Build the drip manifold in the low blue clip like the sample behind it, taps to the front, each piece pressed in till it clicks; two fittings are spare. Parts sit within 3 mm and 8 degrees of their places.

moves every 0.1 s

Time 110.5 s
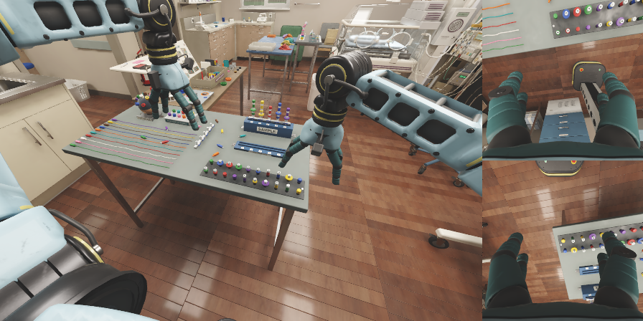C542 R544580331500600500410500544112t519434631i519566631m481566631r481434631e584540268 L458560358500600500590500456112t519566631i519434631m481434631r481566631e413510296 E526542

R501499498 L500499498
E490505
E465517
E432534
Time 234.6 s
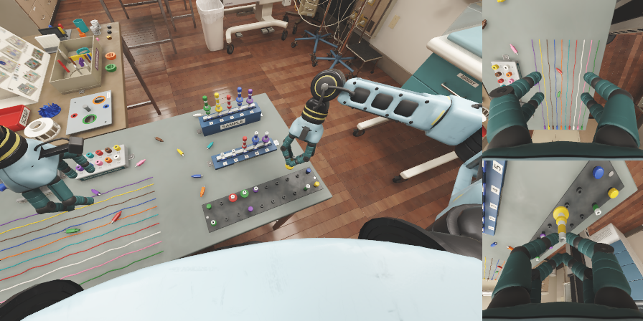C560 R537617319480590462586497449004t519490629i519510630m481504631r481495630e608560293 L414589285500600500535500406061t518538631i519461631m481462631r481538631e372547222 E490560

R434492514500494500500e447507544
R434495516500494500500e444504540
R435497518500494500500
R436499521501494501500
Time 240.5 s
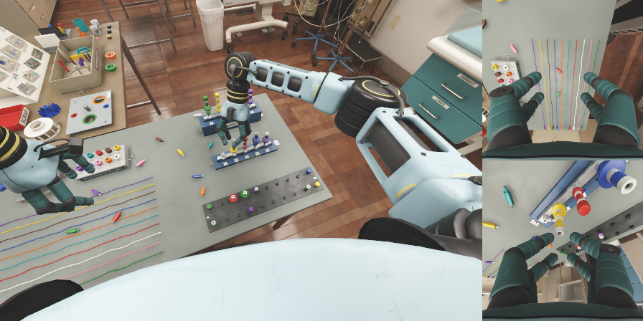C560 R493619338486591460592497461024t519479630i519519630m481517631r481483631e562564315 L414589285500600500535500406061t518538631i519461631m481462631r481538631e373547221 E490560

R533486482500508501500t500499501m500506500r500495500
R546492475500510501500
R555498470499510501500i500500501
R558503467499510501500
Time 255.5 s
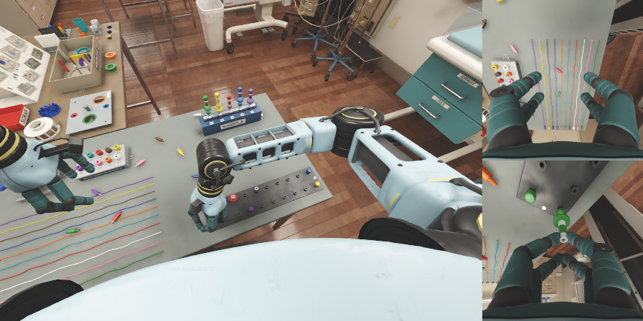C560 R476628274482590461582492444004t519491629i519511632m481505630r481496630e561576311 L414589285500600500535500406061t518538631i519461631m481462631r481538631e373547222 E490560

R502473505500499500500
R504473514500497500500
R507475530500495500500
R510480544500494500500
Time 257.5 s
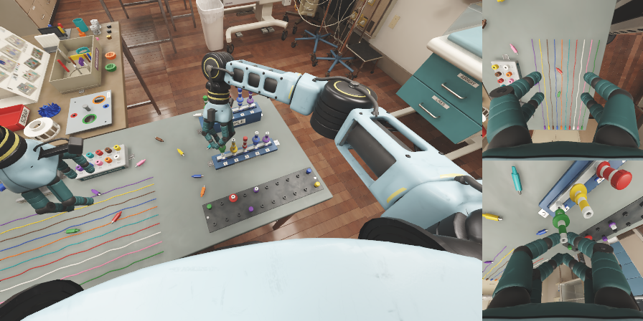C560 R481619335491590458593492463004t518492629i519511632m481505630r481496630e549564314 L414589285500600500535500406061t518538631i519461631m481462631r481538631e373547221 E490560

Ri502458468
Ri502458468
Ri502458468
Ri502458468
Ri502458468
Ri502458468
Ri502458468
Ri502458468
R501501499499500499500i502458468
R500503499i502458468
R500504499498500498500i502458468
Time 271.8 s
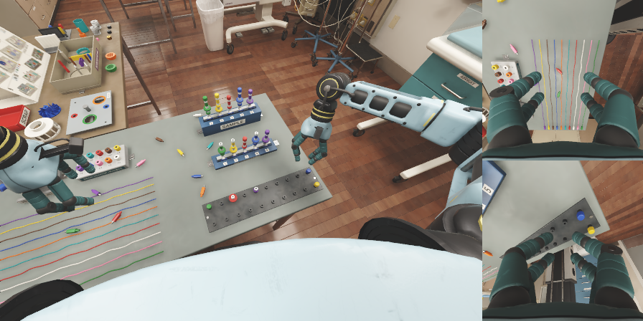C560 R554628325487591460595500469026t519479631i519521631m481521631r481479631e610562290 L414589285500600500535500406061t518538631i519461631m481462631r481538631e372547222 E490560

R524539480498506501500
R514537488499504501500
R506530494
R502522498
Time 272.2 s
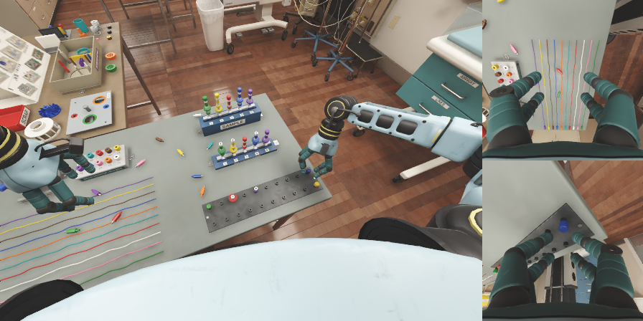C560 R560640320484590459593500464026t519479631i519521631m481521631r481479631e613564285 L414589285500600500535500406061t518538631i519461631m481462631r481538631e372547222 E490560

R501512499
R500506499
hold
hold
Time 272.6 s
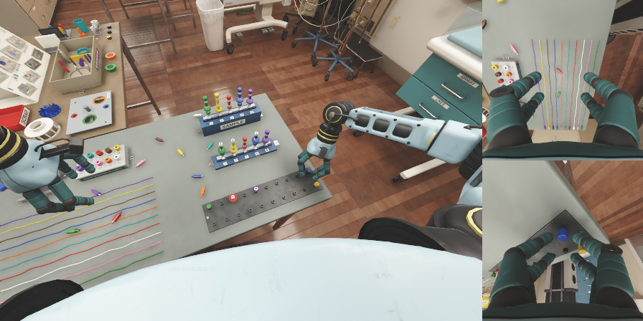C560 R561643320484590459593500463026t519479631i519521631m481521631r481479631e613565286 L414589285500600500535500406061t518538631i519461631m481462631r481538631e372547222 E490560

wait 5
R500499499
hold
hold
R500500499t500504501i500494500m500496501r500506500
Rt500504501
R500501499t500505500i500494500m500496500r500506500
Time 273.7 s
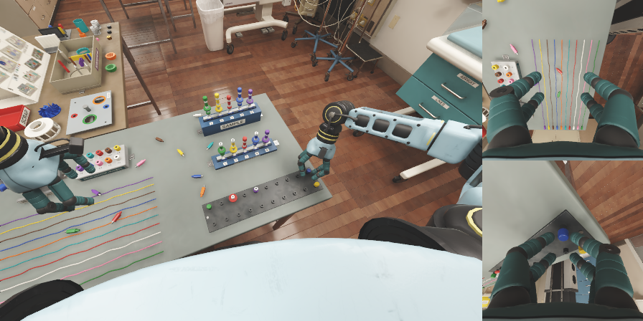C560 R560643320484590459593500463020t519482632i519518631m481518631r481482631e612565286 L414589285500600500535500406061t518538631i519461631m481462631r481538631e372547222 E490560

Rt500507500i500494500m500494500r500506500
Rt500507500i500494500m500494500r500506500
Rt500506500i500497500m500495500r500506500
Rt500500499i500499499m500495500r500506500
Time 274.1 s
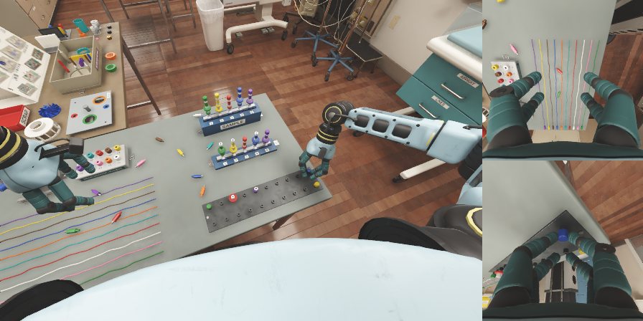C560 R560643320484590459593500463012t519487632i519515632m481512631r481489631e612565286 L414589285500600500535500406061t518538631i519461631m481462631r481538631e372547222 E490560

Rm500494500r500506500
Rr500505500
Rt500502499i500497499r500502499
Rt500513495i500482492m500485492r500516491
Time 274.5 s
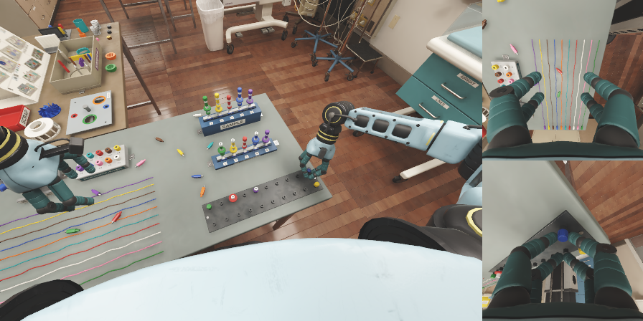C560 R560643320484590459593500463013t519486631i519515632m481508632r481494632e612565286 L414589285500600500535500406061t518538631i519461631m481462631r481538631e372547222 E490560

R500499499t500522488i500468481m500471480r500529479
Rt500528483i500459471m500463469r500537469
R500498499m500464471
Rt500525485m500465471
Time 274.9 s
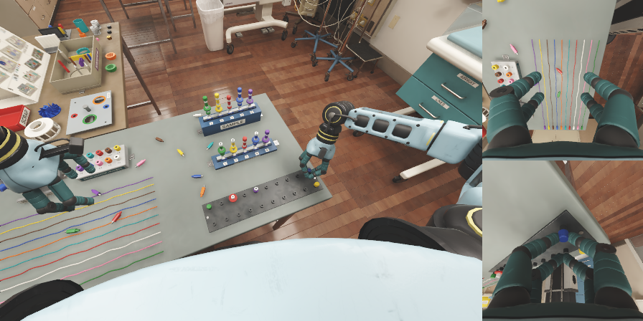C560 R560643320484590459593500463008t519489630i519513631m481505630r481496630e612565286 L414589285500600500535500406061t518538631i519461631m481462631r481538631e372547222 E490560

R501495499
R501487499
R499475500
R492461502
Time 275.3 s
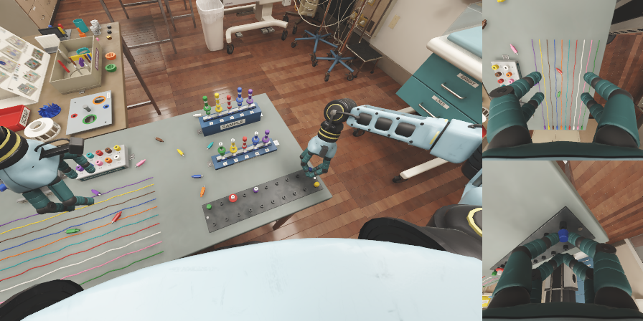C560 R560640320484590460593501463008t519489630i519513631m481505630r481496630e613564285 L414589285500600500535500406061t518538631i519461631m481462631r481538631e372547222 E490560

R482450505e499488506
R468449509e490491517
R455453514e480495528
R445461519e470500536
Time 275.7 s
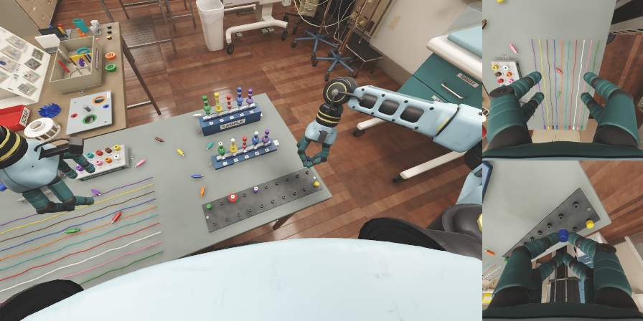C560 R552624323484590460593501463008t519489630i519513631m481505630r481496630e611560289 L414589285500600500535500406061t518538631i519461631m481462631r481538631e372547222 E490560

R439468523e461502541
R436475526
R436481528500501500500
R438486530
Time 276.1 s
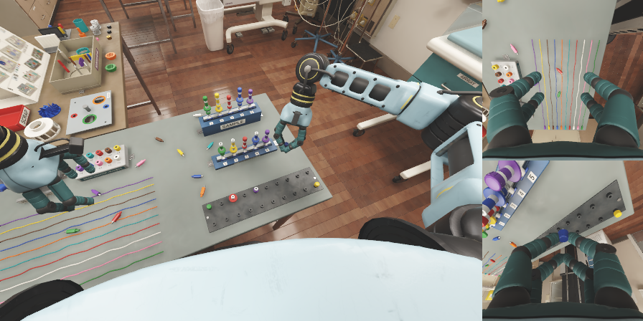C560 R532615331484590459593500463008t519489630i519513631m481505630r481496630e598561302 L414589285500600500535500406061t518538631i519461631m481462631r481538631e373547221 E490560

R443492533
R452497533
R463502531
R477506524
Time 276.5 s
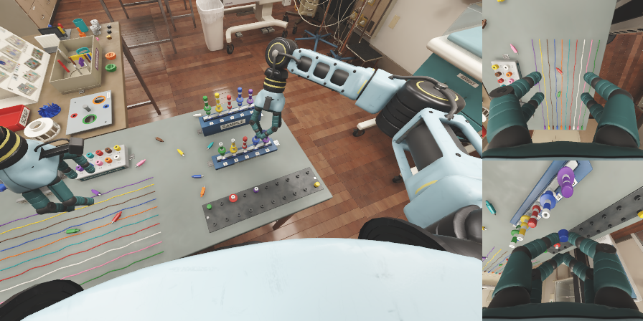C560 R516613342484590459593500463008t519489630i519513631m481505630r481496630e580562311 L414589285500600500535500406061t518538631i519461631m481462631r481538631e373547221 E490560

R488508516t500525486i500459470
R496507509
hold
hold
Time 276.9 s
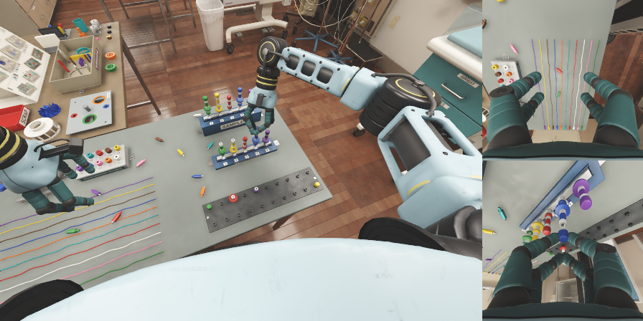C560 R512616346484590459593500463008t519489630i519513631m481505630r481496630e574562313 L414589285500600500535500406061t518538631i519461631m481462631r481538631e373547221 E490560

hold
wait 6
R502499499
hold
hold
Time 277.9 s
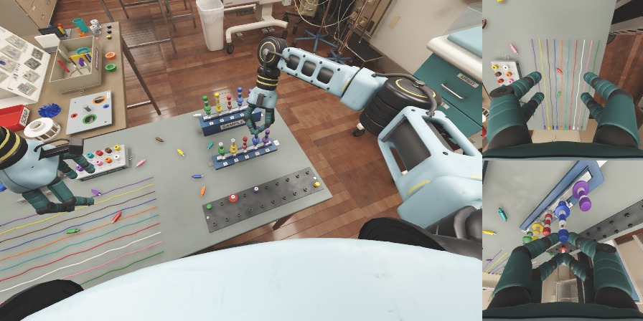C560 R513616346484590459593500463008t519489630i519513631m481505630r481496630e575562313 L414589285500600500535500406061t518538631i519461631m481462631r481538631e373547221 E490560

hold
R500501498501500497500
R499503498502500494500
R498505497
R499505498
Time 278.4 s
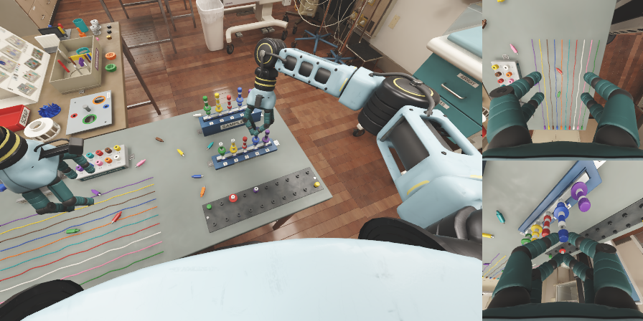C560 R512617346487591461593497463008t519489630i519513631m481505630r481496630e573562313 L414589285500600500535500406061t518538631i519461631m481462631r481538631e373547221 E490560

R500506498
R501507499
R501508499
R500508499500500500500
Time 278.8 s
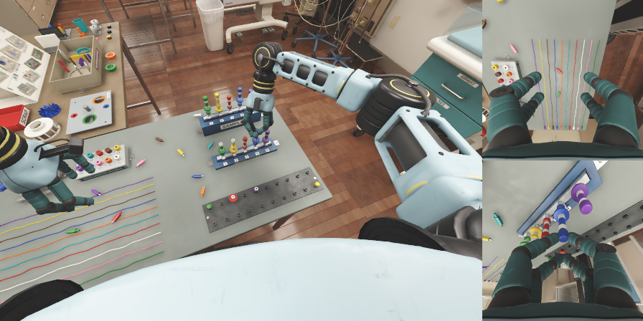C560 R512619346488591461593496463008t519489630i519513631m481505630r481496630e573563313 L414589285500600500535500406061t518538631i519461631m481462631r481538631e373547221 E490560

R500508499
R500509499
R501511498
R502513499
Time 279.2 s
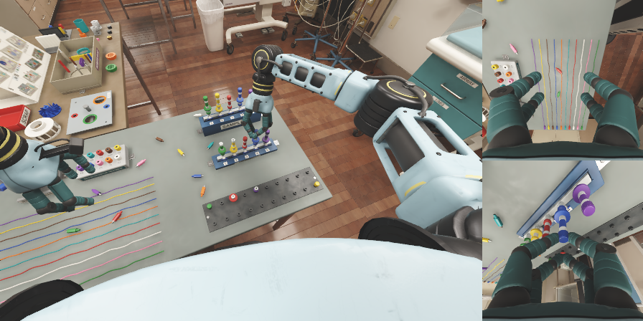C560 R512620347488592461593496463008t518489630i519513631m481505630r481496630e572563314 L414589285500600500535500406061t518538631i519461631m481462631r481538631e373547222 E490560

R502512499
Rt500526485i500460472
R502508499
R503505499
